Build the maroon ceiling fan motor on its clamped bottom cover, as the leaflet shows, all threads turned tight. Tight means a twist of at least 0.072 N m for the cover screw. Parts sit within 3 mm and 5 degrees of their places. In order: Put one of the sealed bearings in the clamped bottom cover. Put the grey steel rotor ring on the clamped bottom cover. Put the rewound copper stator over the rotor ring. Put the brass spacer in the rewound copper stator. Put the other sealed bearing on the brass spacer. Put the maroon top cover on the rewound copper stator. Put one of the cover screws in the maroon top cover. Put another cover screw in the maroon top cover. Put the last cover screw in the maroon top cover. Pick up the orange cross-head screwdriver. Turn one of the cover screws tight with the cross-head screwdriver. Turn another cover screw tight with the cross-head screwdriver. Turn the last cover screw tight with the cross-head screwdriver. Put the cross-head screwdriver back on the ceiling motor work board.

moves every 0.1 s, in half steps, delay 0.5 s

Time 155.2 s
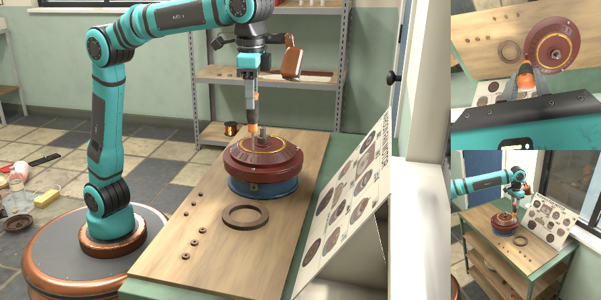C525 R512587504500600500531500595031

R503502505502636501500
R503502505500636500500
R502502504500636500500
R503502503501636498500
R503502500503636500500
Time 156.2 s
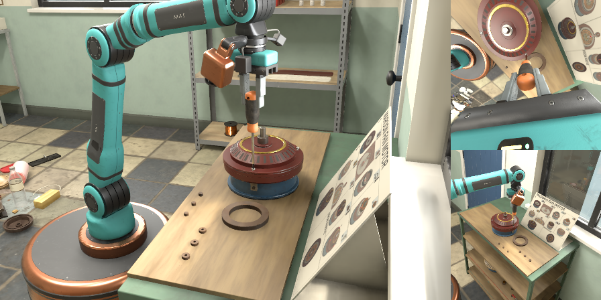C525 R513587505500600499570499429031

R499488502501546498500
R499486504501476498500
R498488506501418498500
R498494506500382500500
R496496505498370499500
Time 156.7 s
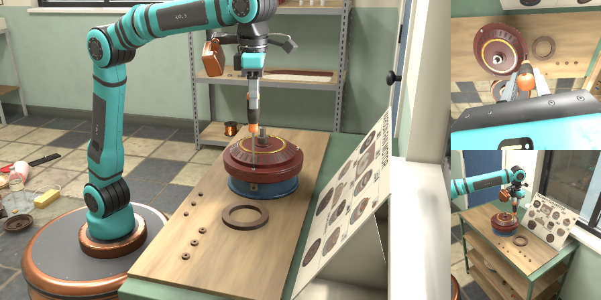C525 R513587504500600500478500402031

R495496506497368500500
R495496506498368499500
R495496506500366500500
R495498503500366500500
R496498502498366499500
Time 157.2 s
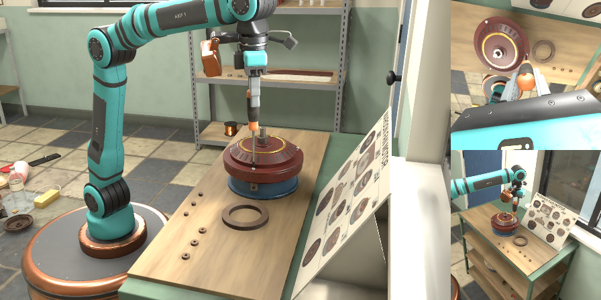C525 R513586505500600501516501401031

R496496502498368499500
R495496503498368499500
R494496500500366500500
R494496500500366500500
R496496499500366500500
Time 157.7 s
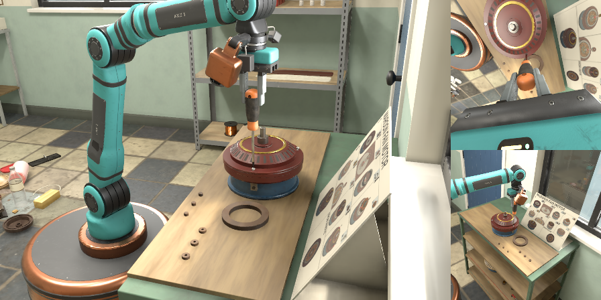C525 R512586505500600501592501462031

R496498499500368500500
R498496499501366498500
R498496499501366498500
R498496499501366498500
R498496499500368500500
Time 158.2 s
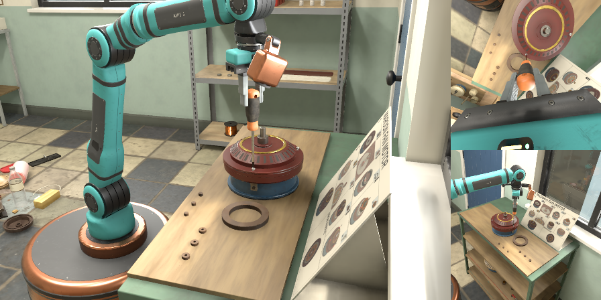C525 R512586505500600500581500558031

R500496500500368500500
R503498500500366500500
R502498501500366500500
R502498501500368500500
R500502503500404500500
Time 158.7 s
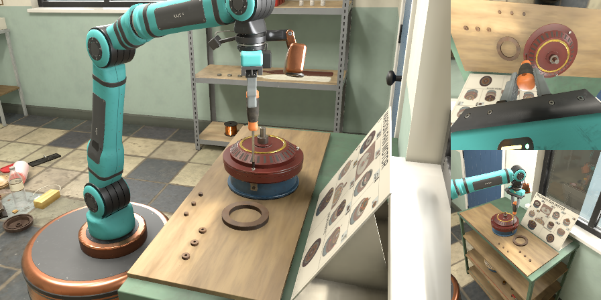C525 R512586504500600500493500600031

R500508503500448500500
R499508502
R497504503500496500500
hold
hold
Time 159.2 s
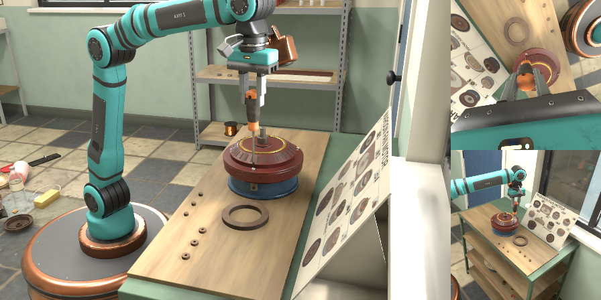C525 R512586504500600500412500547031

hold
R497502503500546500500
R497502503500592500500
R495502503500626500500
R495502503500634500500
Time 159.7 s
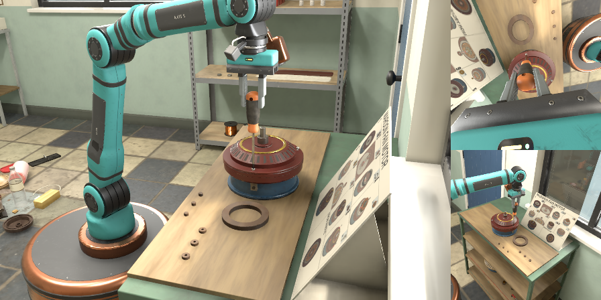C525 R512587504500600500406500534031

R496502505500634500500
R495502506500636500500
R496502507500636500500
R496502507500636500500
R499502507500636500500
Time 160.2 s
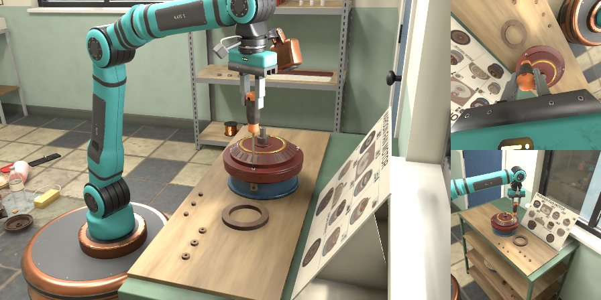C525 R512587504500600500436500576031

R499502507502636501500
R500502506502636501500
R500502506500634500500
R502502507500634500500
R502502507500636500500
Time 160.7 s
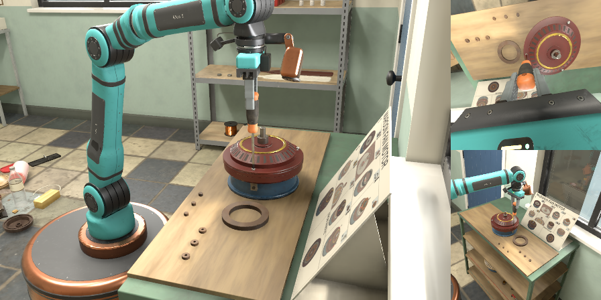C525 R512587504500600500531500595031

R503502505500636500500
R503502503503636500500
R503502503503636500500
R503502503503636500500
R503502503500636500500
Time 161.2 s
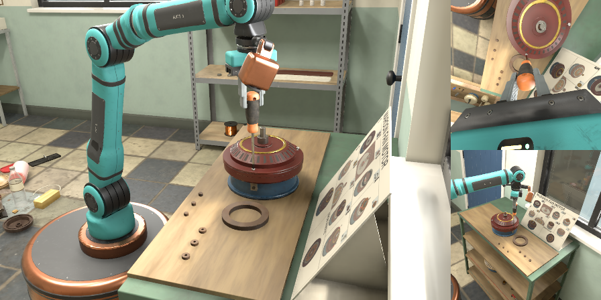C525 R512588505500600500597500523031

R503502503500636500500
R502502501500636500500
R501502498501634498500
R500500500501630498500
R500494500501594498500
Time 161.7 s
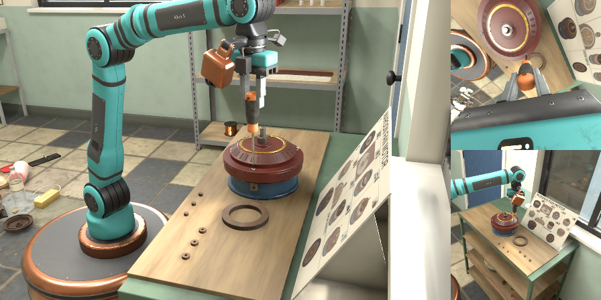C525 R513588505500600500570500429031

R500488503500546500500
R499486504501476498500
R498488506501418498500
R496494505500382500500
R496496505498370499500
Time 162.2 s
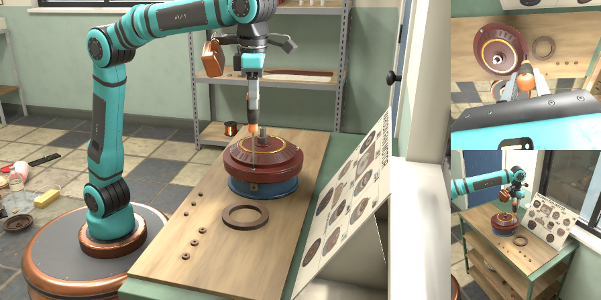C525 R513588504500600500478500402031

R496496505498368499500
R495496506498366499500
R495496506499366502500
R495498503499366502500
R495496503500368500500
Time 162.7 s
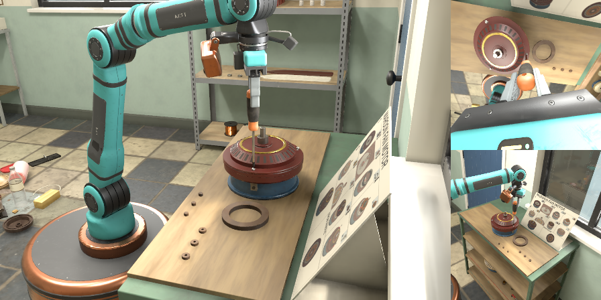C525 R513586505500600500516500401031

R496496502501368498500
R495496503500368497500
R494496500498366499500
R494498500498366499500
R496496499500366500500
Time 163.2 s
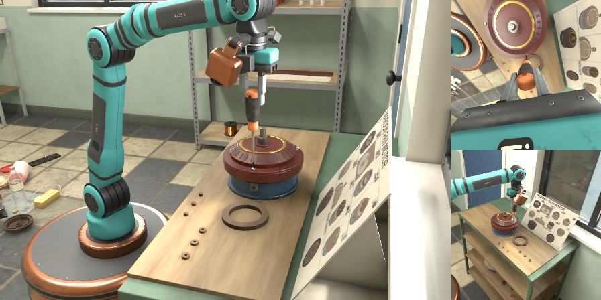C525 R512586505499600500592501462031

R498498499500366500500
R498496499500366500500
R498496499500366500500
R498496499501368498500
R498498499501368498500
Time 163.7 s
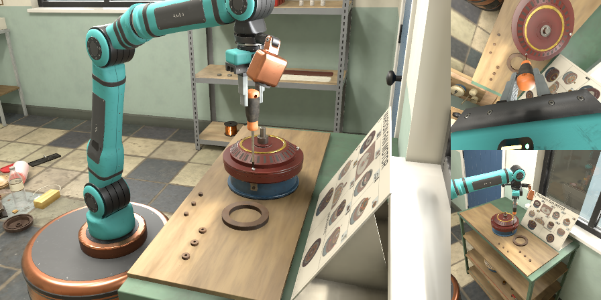C525 R512586505500600500581500558031

R500498500501368498500
R500496500500366500500
R502496501500366500500
R502496501500368500500
R502502501500402500500
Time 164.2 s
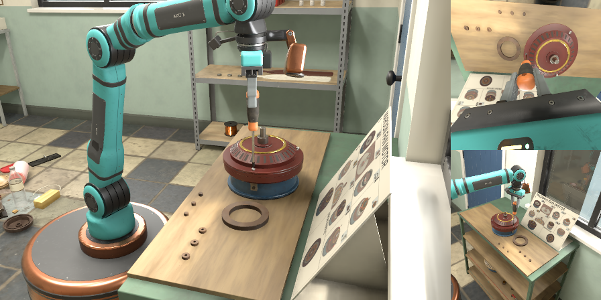C525 R512586504500600500493500600031

R499508502
R499510502500484500500
hold
hold
R497500503500544500500
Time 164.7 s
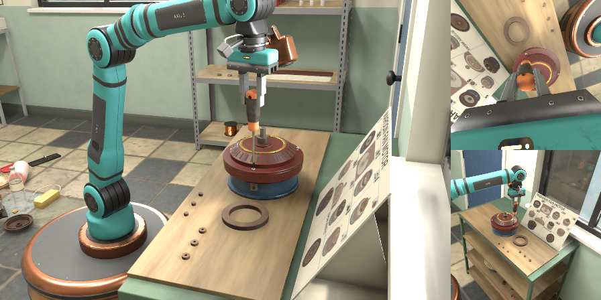C525 R512586504500600500412500547031

R496500505500590500500
R496502505500626500500
R495502506500634500500
R495502506500636500500
R495502506500636500500
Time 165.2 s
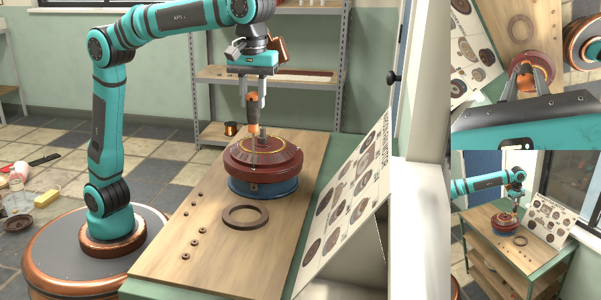C525 R512588503500600500406500535031

R498502506500636500500
R498502506502636501500
R499502507502636501500
R499502507500636500500
R499502507500636500500
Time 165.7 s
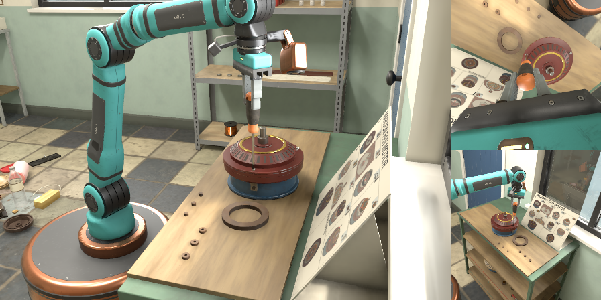C525 R512588504500600500471500596031

R499502507500636500500
R502502507502636501500
R503502505502634501500
R503502505502634501500
R502502504501636498500
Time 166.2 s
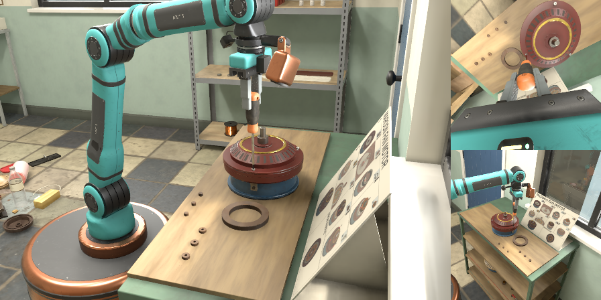C525 R512588505500600500567500575031

R502502504501636498500
R503502503501636498500
R504502501502636501500
R504502501502636501500
R503502500503636500500
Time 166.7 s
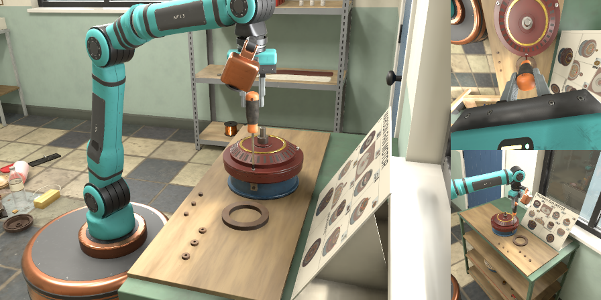C525 R512588505500600500599500483031

R500502500501636498500
R500500500501630498500
R502494501500594500500
R500488503
R497496503500484500500
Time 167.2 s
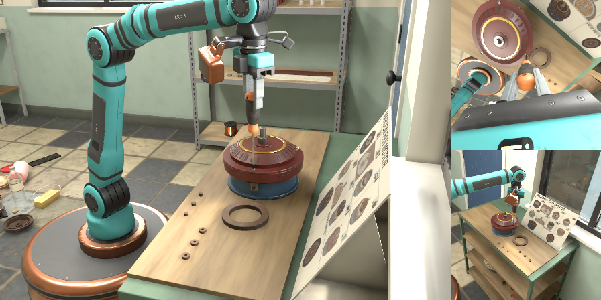C525 R513588505500600500536500407031

hold
hold
hold
hold
R499492502
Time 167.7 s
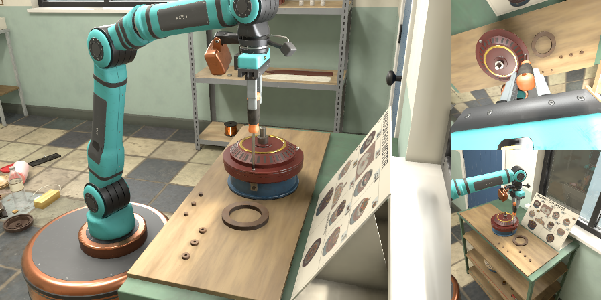C525 R513588504499600500468500405031

R499486502500492500500
R497486503500456500500
R498490506500414500500
R498494506500384500500
R496496505500374500500
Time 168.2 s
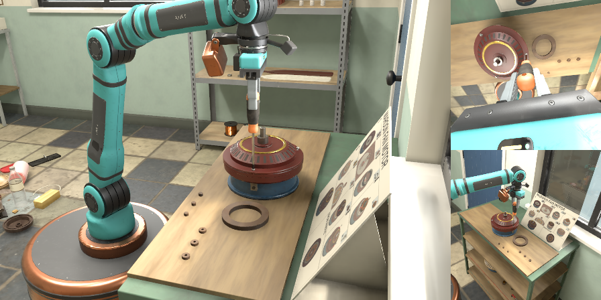C525 R513588504500600500480500402031

R496496505500372500500
R495496503498372499500
R493496505498372499500
R495498503498380499500
R496504505500416500500
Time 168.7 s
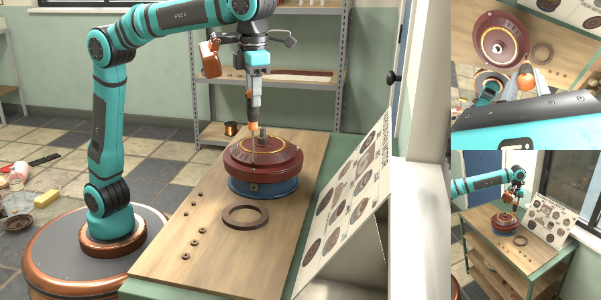C525 R513586505500600500530500405031

R497510503500458500500
R497510503
hold
R497498503500500500500
hold
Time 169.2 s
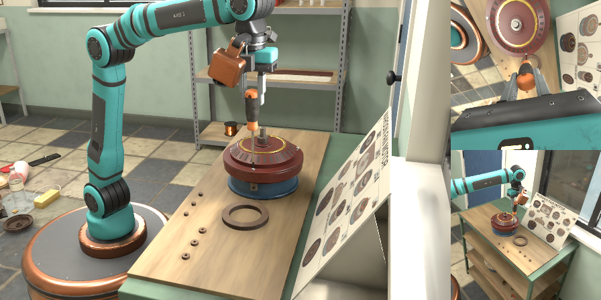C525 R512586505500600500595500469031

hold
R499498502500514500500
R500498503500526500500
R500498503500536500500
R500498503500534500500
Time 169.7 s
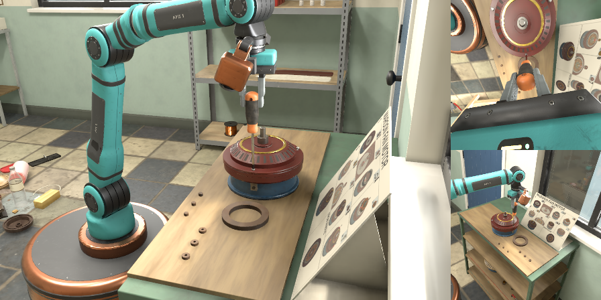C525 R512588505500600500598500480031

R497498503500524500500
hold
hold
hold
hold
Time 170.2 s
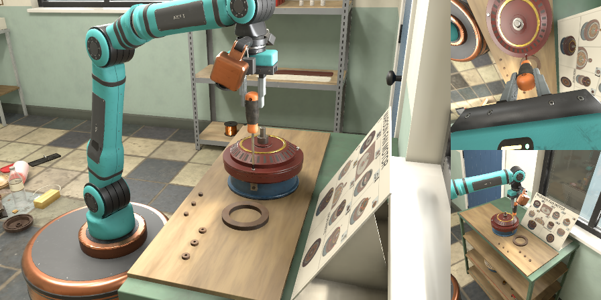C525 R512588505500600500594500465031

R499498502500492500500
R499494502500482500500
R499486502500482500500
R499478504500488500500
R500470506500478500500
R503466508500458500500
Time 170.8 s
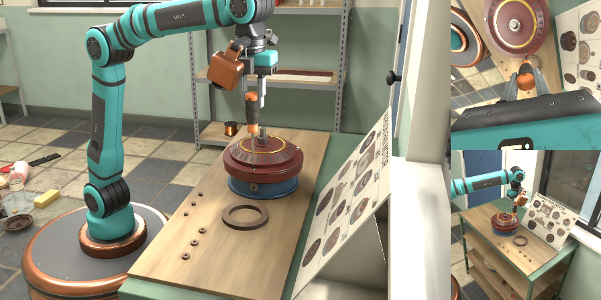C525 R512588505500600500591500459031

R514464515500424500500
R521462521500398500500
R529460528500380500500
R530462529500374500500
R533464532501372498500
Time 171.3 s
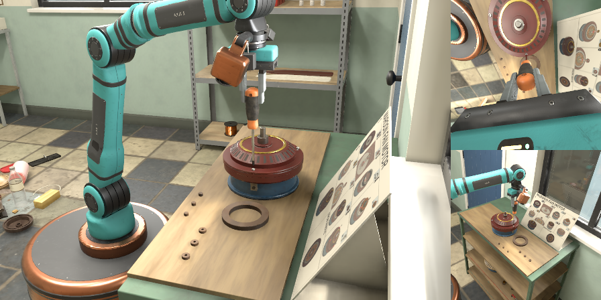C525 R512584505500600500596500472031

R534468535501370498500
R537476537501370498500
R538482536500370500500
R541486538500370500500
R539490537500370500500
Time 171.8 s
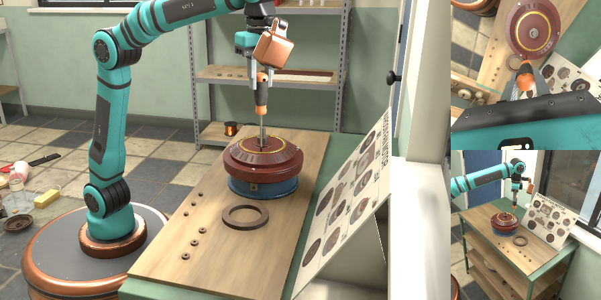C525 R518577510499600500586501550031

R541492538501370498500
R541496538501370498500
R542500537500372500500
R541504538500372500500
R538510536500370500500
